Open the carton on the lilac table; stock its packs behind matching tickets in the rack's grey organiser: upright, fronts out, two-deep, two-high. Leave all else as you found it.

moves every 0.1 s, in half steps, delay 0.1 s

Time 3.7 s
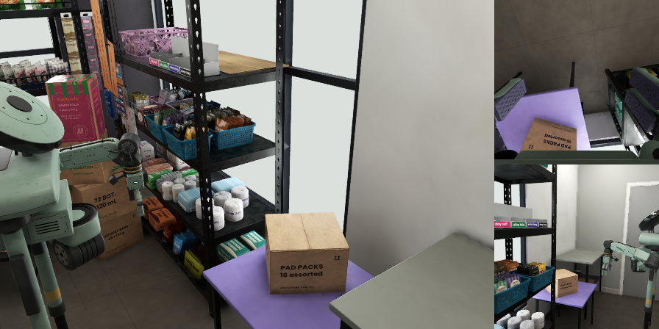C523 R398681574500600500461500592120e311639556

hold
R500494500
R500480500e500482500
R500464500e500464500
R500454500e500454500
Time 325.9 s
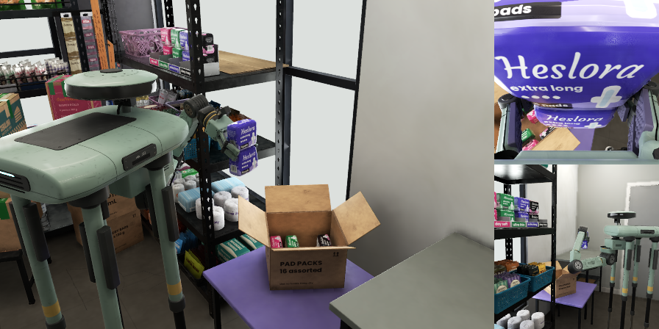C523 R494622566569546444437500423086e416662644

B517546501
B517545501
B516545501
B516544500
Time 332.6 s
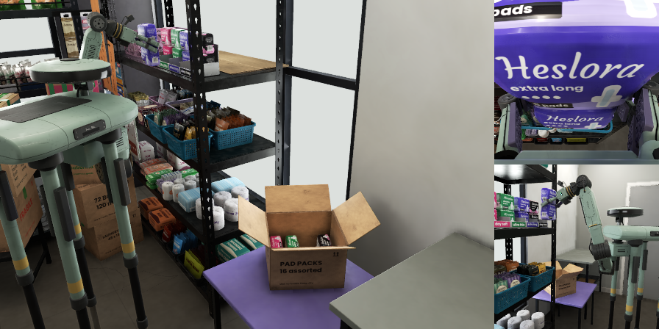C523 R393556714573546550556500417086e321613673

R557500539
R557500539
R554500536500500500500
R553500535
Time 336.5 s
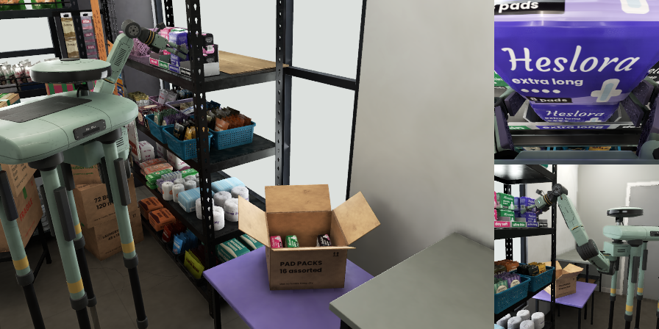C523 R419566732572549549556500417106e335614682

R450494468
R447492465e471506488
R440488459
R428482451
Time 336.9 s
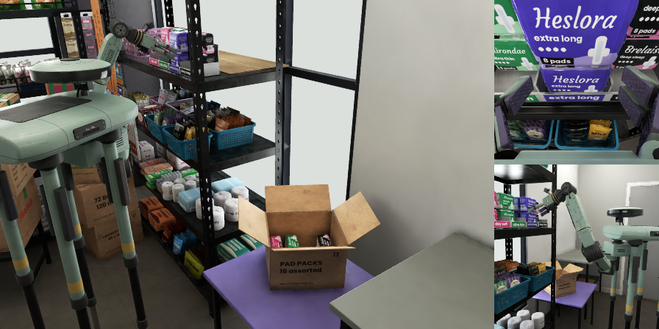C523 R406564723572549549556500417106e326616678

R419478444
R416476441
R418478442
R434482454
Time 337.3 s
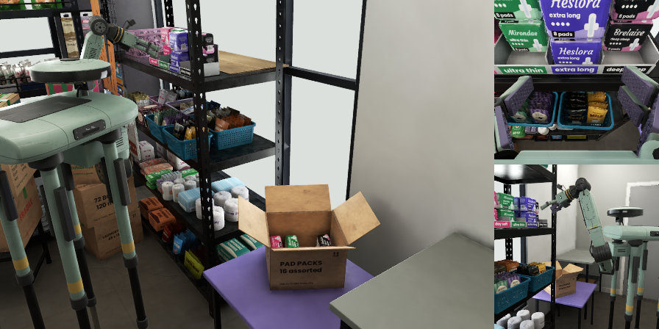C523 R391560712572549549556500417106e319615673

R452486468e485494484
R477494486
hold
hold
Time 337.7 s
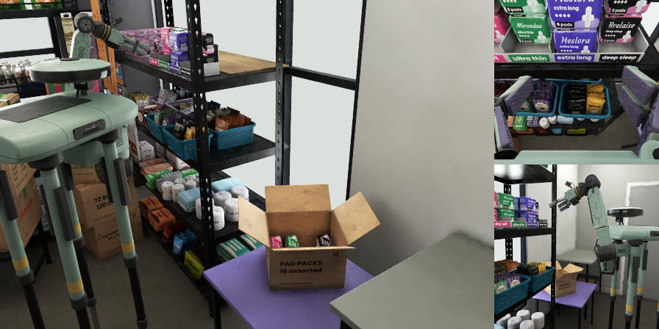C523 R382557707573549549556500417106e314615669

R500500500
E498502
E482518
E453548
E418583
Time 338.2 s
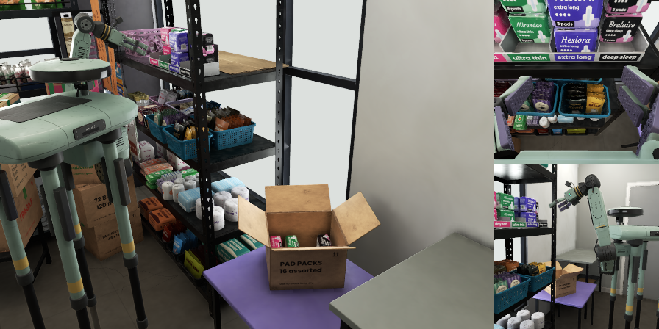C523 R382558707572549549556500417106e314615669

E392609
E381620
E389612
E417585
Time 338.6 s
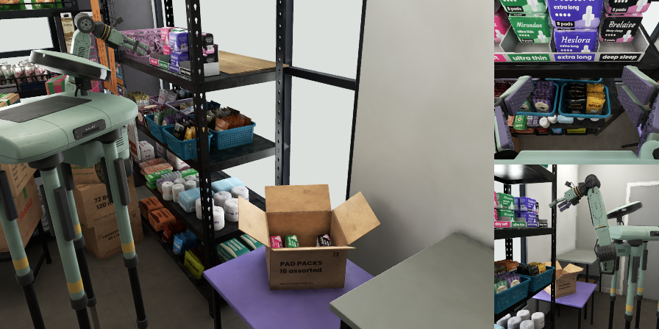C523 R382558707572549549556500417106e314614669

hold
hold
hold
hold
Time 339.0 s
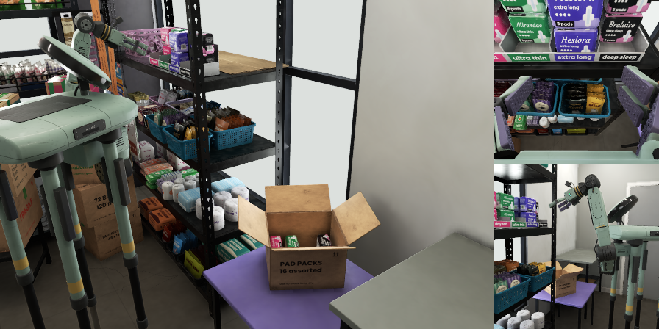C523 R382558707572549549556500417106e314614669

hold
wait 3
B499497500
B498494500
B496490500
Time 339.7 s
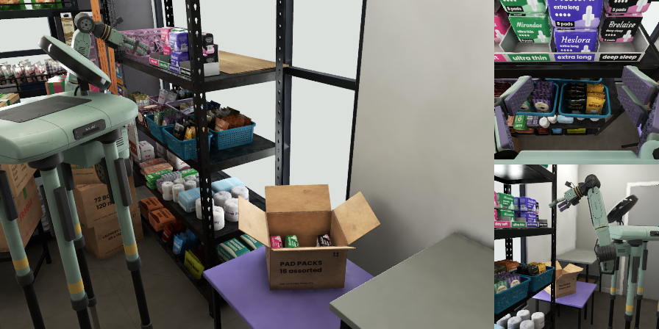C523 R382558707572549549556500417106e315615669

B495487500
B493483500
B492480499
B491477499
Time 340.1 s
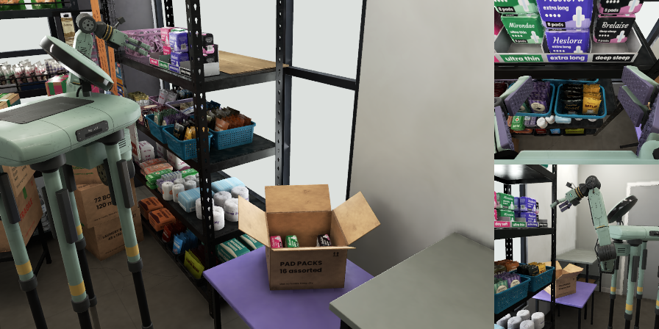C523 R386558702572549549556500417106e319615664

B491474499
B489471500
B488468500
B487466500
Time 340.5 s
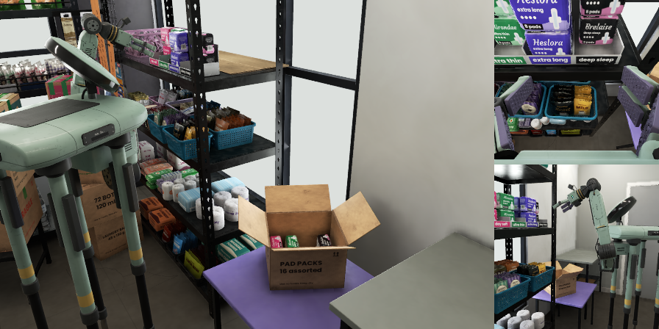C523 R394558694573549548555500417106e327615656

B486463499
B485461499
B485461499
B484458499
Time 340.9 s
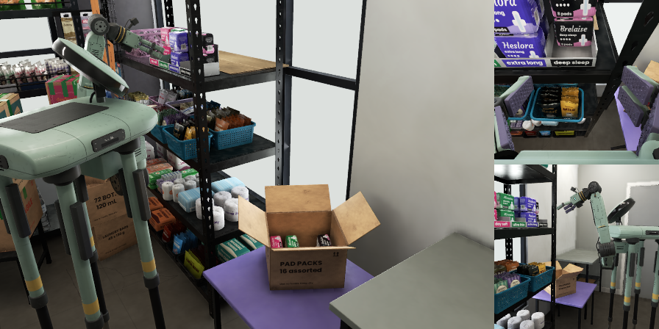C523 R407557679573549548555500417106e341614640

B484457499
B483456499
B483455500
B483455500
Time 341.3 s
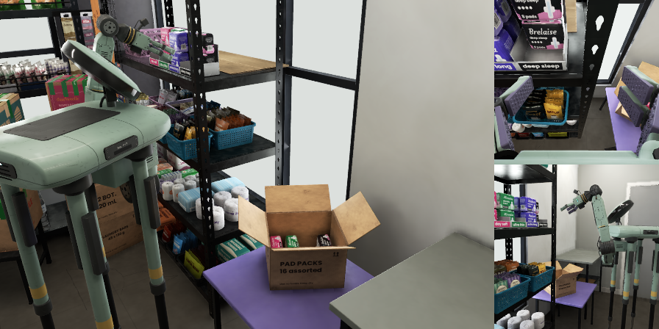C523 R421558664573549548555500417106e355615625

B482454499
B482453499
B483454499
B483455499
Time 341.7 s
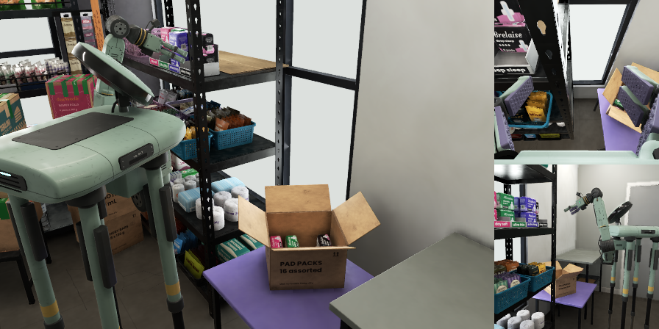C523 R435557649573549548555500416106e369615610

B483457499
B484458499
B484459499
B485461499
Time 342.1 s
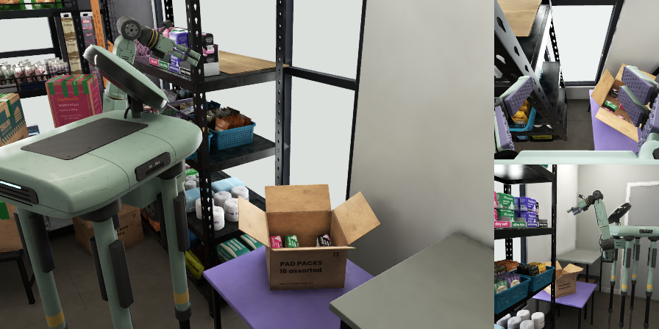C523 R447558635573549548555500416106e379615599

B486462500
B487465500
B488468499
B489470499
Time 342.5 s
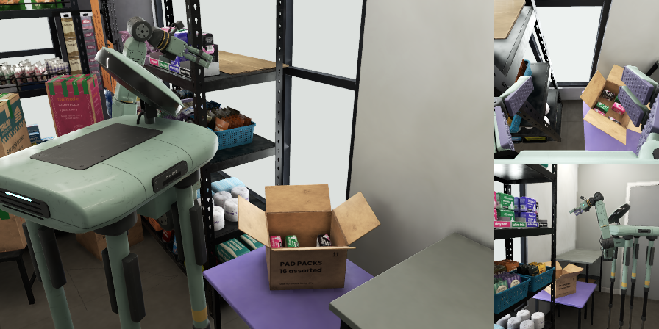C523 R459557622573549548555500416106e391615586

B490473500
B490475500
B491478500
B493481499
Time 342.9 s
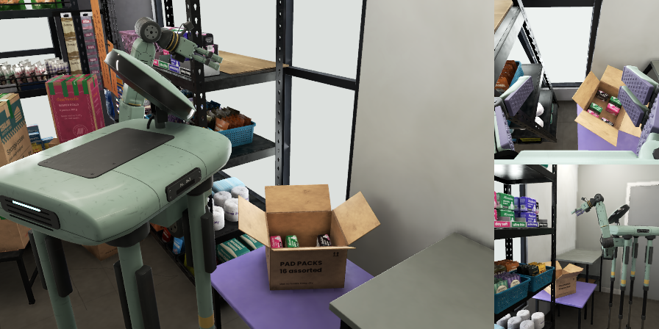C523 R468558613573549548554500416106e400615576

B495485499
B496489500
B497493500
B498496500
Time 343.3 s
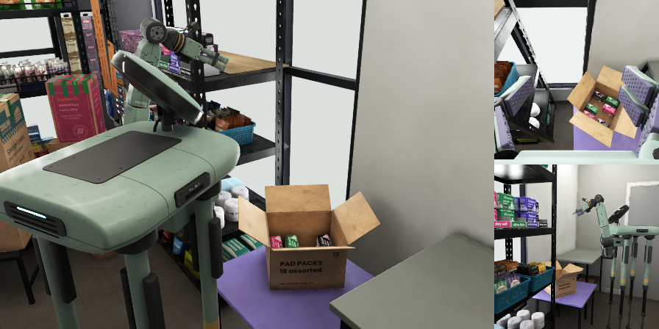C523 R473558607573549548554500416106e405615571

hold
hold
hold
R508518497502508505460e492508498
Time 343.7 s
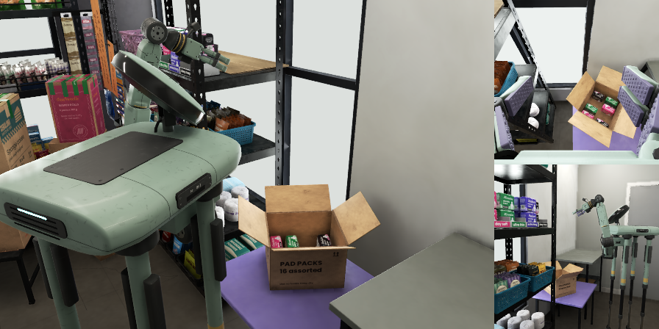C523 R474558606573549547554500416106e405614570

R519538494503518508460e487518500
R526556493504526511460e495532515
R530564490503532515460e495534515
R532570489503534515465e491528509
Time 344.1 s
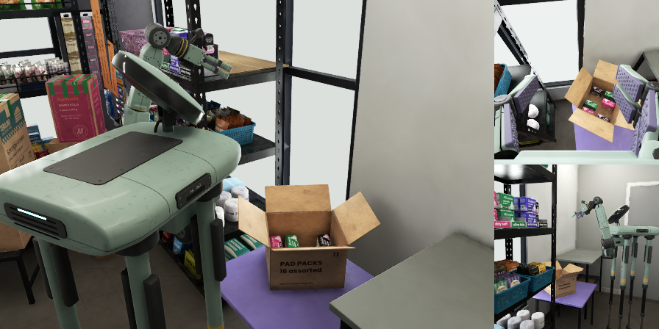C523 R477565605575552540544505411091e404618571

R530568489503534515500e497532514
R530568489505534516500e500528513
R532568489505534516500e503524513
R530568490503534515500e504524513
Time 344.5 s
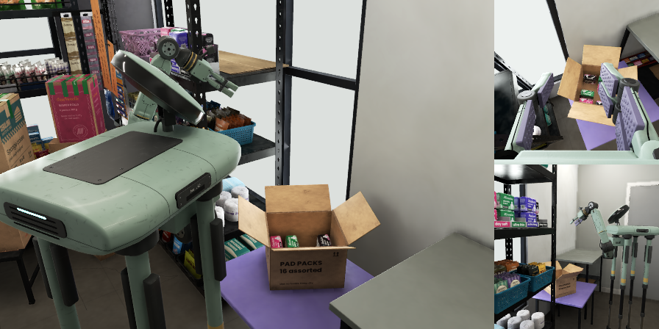C523 R484580603577560523520512403056e403625574

R530570489503534517500e504518511
R530570490503534517500e507518513
R528568489505534516500e508514511
R530568490505534516500e505510507
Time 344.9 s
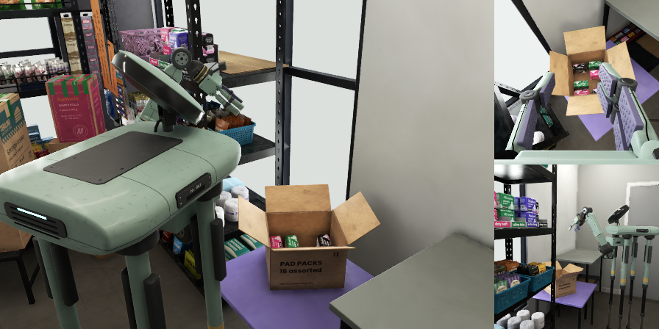C523 R490595601573569506493516401056e404630576

R530570489505534516500e512510513
R530568489503532515500e511504510
R530570490503532515500e514504512
R530568490505534516500e520500514
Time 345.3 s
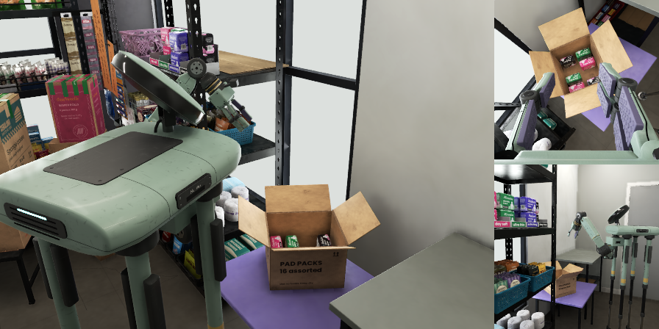C523 R498611598562577490464517408056e406632579

R530570490505534516500e519494512
R530570490505534516500e523498516
R528568489505532516500e524496514
R530568490505532516500e525490513
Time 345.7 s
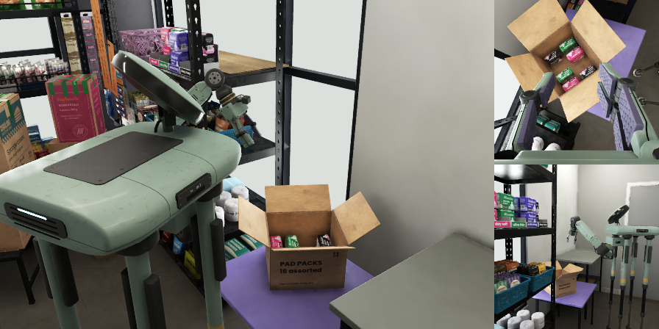C523 R503624596550584480443515419056e410632581

R530568490505532516500e531496518
R530568490505534516500e537498521
R530568490503534515500e536484514
R529568492505534516500e539488515
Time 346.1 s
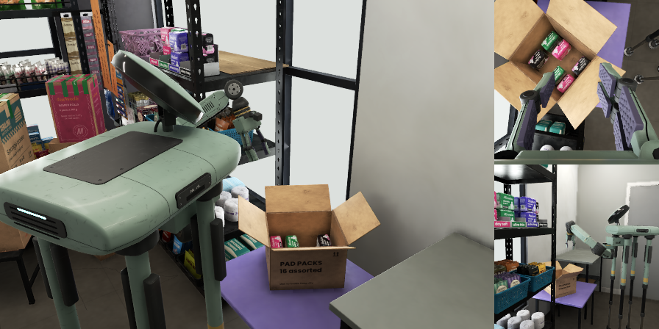C523 R511641594532590472421508439056e418630585

R529568492505532516500e546504523
R530570490505532516500e549502523
R530570490505534516500e546486515
R530568490505534516500e551488515
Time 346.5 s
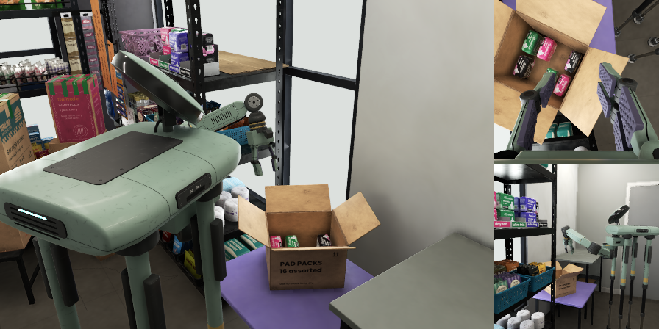C523 R516654592515594469410501457056e426630589

R529566492506532514500e555504519
R530570493506532514500e561516522
R531574491503532515500e560500515
R532586489504530513500e560494510
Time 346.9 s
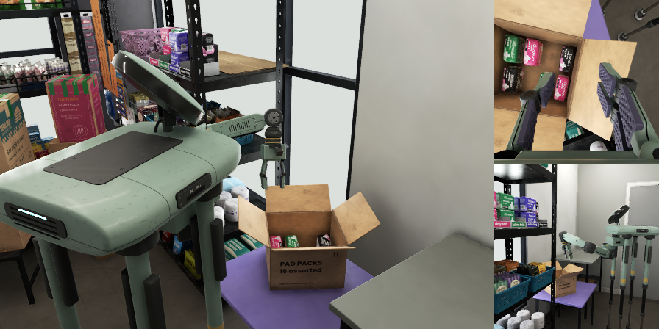C523 R522669590497596471402491481056e437630593

R532596489504524511500e554512512
R529602488504514506500
R529608488
R523604489501502498500
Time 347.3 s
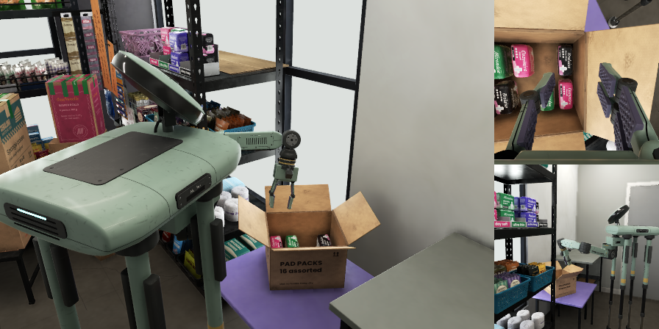C523 R529689588483595475402482498056e449633596

R516606490
R503608495
R492610498
R485608499
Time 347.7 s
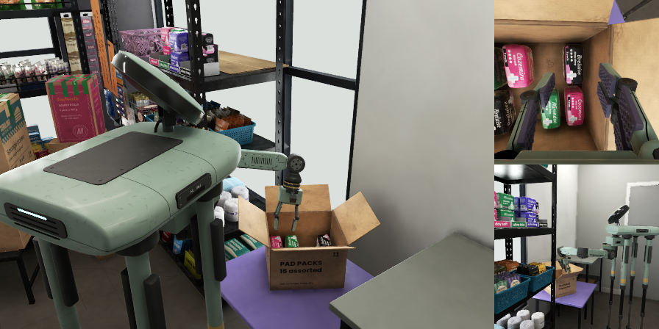C523 R532712586483595475402483499056e453645598

R485598499
R487580500
R491558500
R496530500
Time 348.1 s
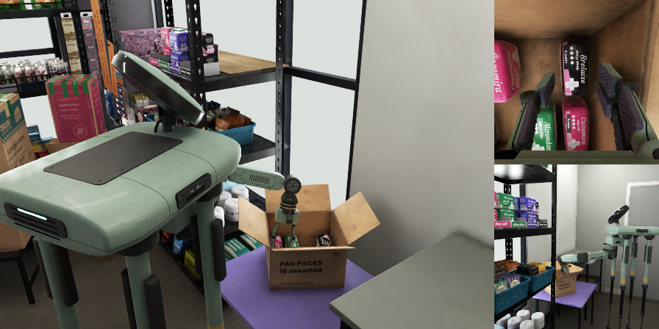C523 R529733586484595475401483499056e451656599

R497510501
hold
hold
R498516499500498500500
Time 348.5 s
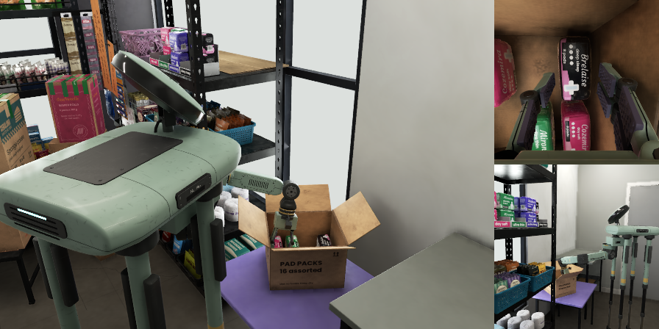C523 R529738586484596475401483499056e451658599

R496534498502496501500
R496542498
R498536499500498500500
R500532500
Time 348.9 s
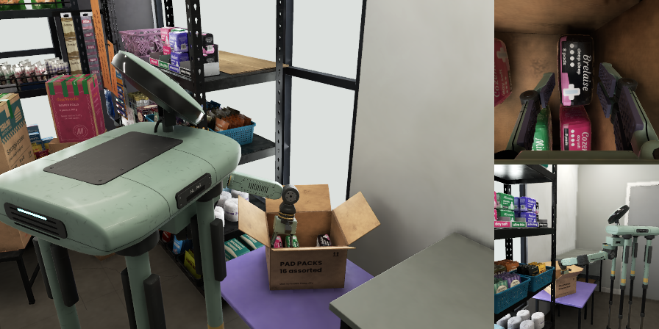C523 R528743586484596476402483497056e451660598

R500532500
R500532500
R502530501
R502518501
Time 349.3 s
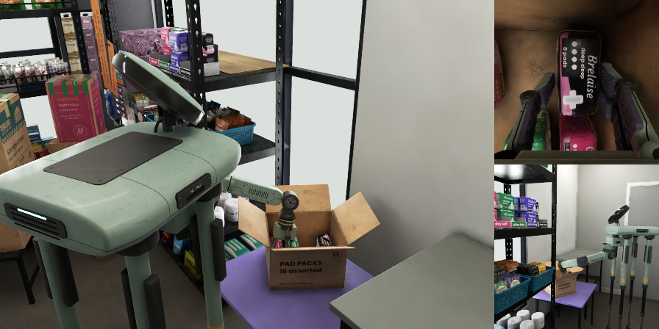C523 R528750586484596475402483497056e452664598

R500506500
hold
hold
hold
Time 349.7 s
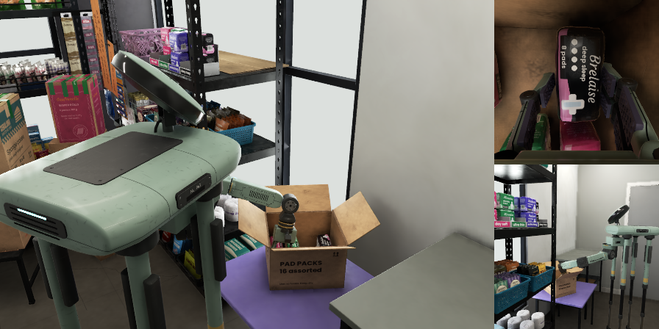C523 R528753586484596475402483497056e452665598

R500500500500500500488
hold
hold
hold
R500500500500500500497
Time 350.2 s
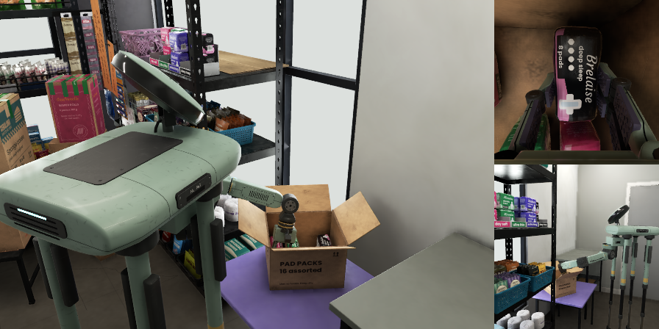C523 R528753586484596475402483497045e452665598

hold
hold
hold
R503496499
R504476500
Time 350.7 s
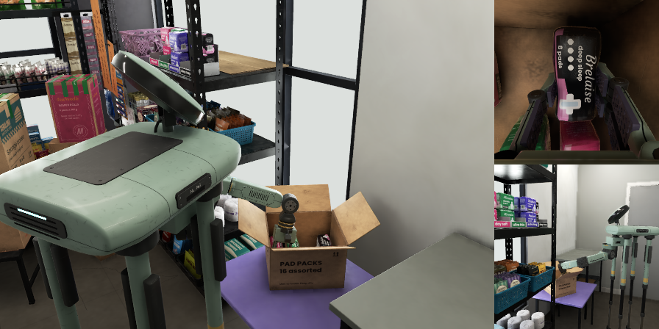C523 R528752586484596475402483497043e452665598

R506450501
R508426502
R508412502499500497500
R509400505
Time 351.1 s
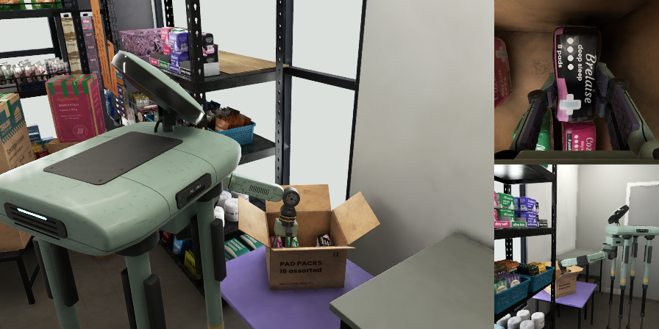C523 R529743586484596475402483497043e452660599

R509394505499500497500
R511388505500500496500
R511388505500500496500
R509390505499500497500
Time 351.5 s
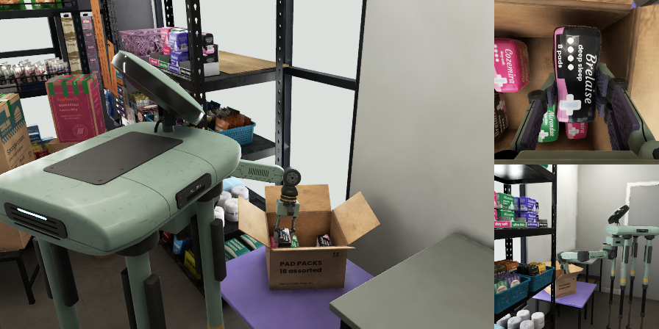C523 R531721587487596476401486497043e450649598

R509390505499500497500
R511388505499500497500
R513394500499498497500
R522418482499486497500
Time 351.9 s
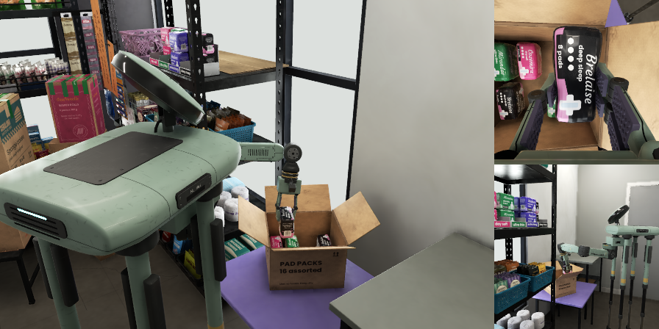C523 R534694588490596476401489496043e450635596

R531444464501472498500
R534474455500466500500
R537488449498464499500
R535498448498464499500e512478495
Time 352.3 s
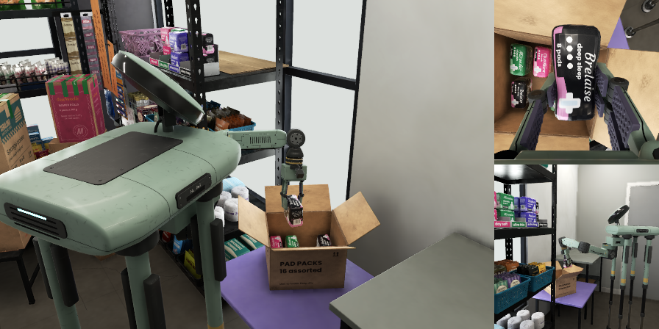C523 R540683580496597475403490477043e453630595

R536498447500462500500
R535496448500462500500
R534496450498462499500
R535496448498462499500e520504501
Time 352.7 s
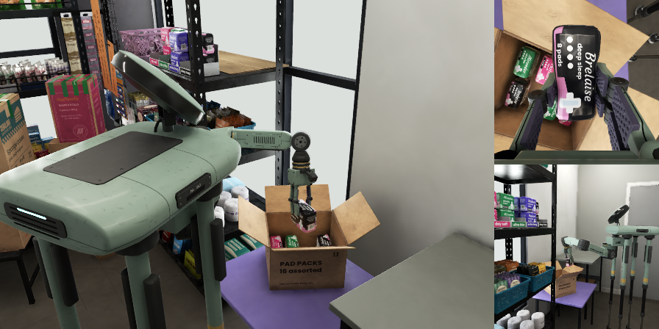C523 R547683570502597475412490454043e456626594

R535496448500462500500e523510503
R538496447500462500500
R536496451501464498500e528496498
R535496448501462498500e531504500
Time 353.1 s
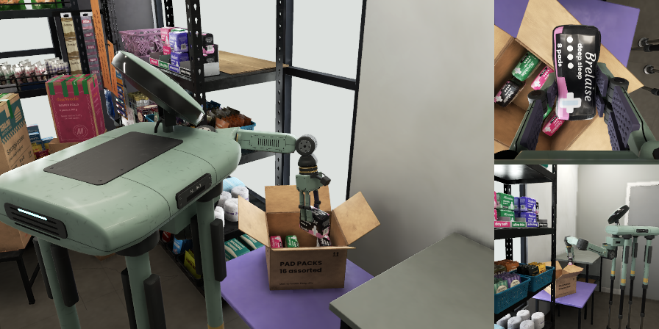C523 R555682559509597476428490431043e461625594

R535498448498462499500e533498497
R535498448498462499500e538502497
R535496448500462500500e540500496
R535496448500462500500e542496492
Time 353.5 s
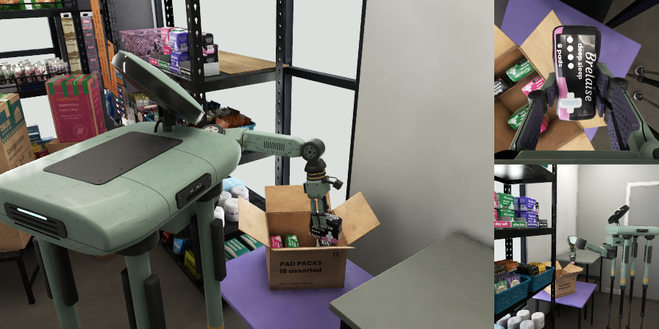C523 R562682548516597480450490414043e468625593

R536496451500462500500e547502492
R535496448500462500500e549494487
R535496448498462499500e552498486
R534496450501462498500e555502485
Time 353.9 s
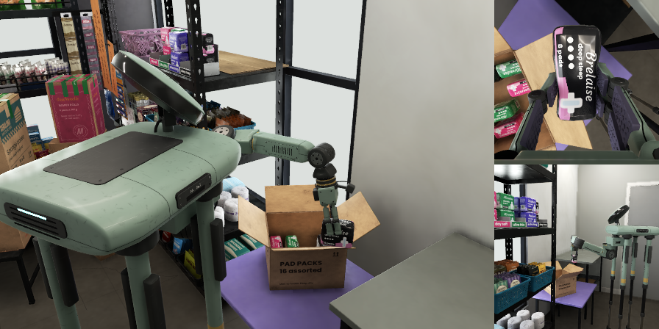C523 R570681537520597485476490403043e479624591

R535496448501462498500e560510483
R535496448500462500500e562508480
R537496449498462499500e561498473
R536496451500464500500e562502471
